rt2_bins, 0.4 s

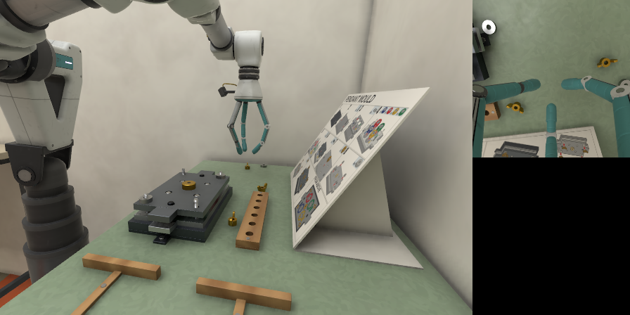R 591 18 916, 0 0 -100, 80 60 0, 34, tips 0 -24 200, 20 11 200, -20 12 199. Base. Camera 518 -678 1066, 6 97 -24, 100 -6 2

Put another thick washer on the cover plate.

0 170 199 126 127 128 224 204 128 128 128 128 128 128 128 128 128 128 128 128
